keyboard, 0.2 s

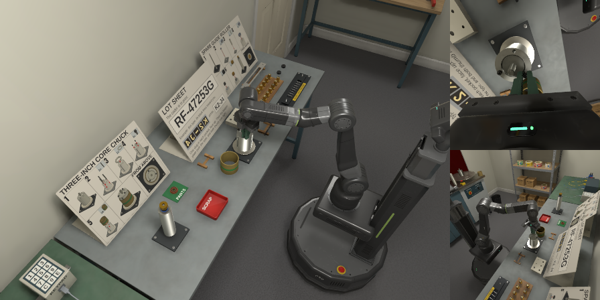R 95 1165 1071, 0 100 0, 69 0 -72, 8. Base. Camera 1293, 0 76 65, 100 0 0

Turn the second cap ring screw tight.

> a1 s1 e1 z15
